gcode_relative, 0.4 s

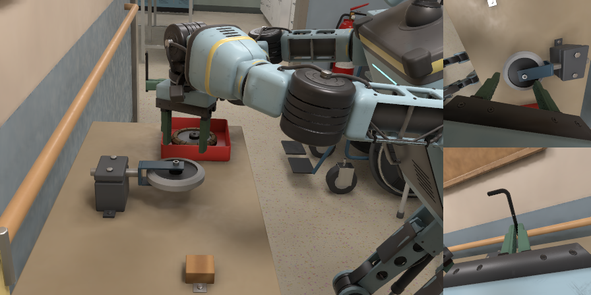R 666 -84 225, 100 7 1, 7 -100 -6, 6. L 586 67 154, 0 0 -100, 91 -42 0, 70. Base. Camera 588 984 580, -8 -90 -43, -100 6 6

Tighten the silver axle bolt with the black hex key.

T1 G91 G1 X9.6 Y12.7 Z5.4 A-6.3 B-14.5 C6.1 S0.0
T2 G91 G1 X-2.5 Y2.6 Z2.6 A0.0 B0.0 C16.5 S70.1
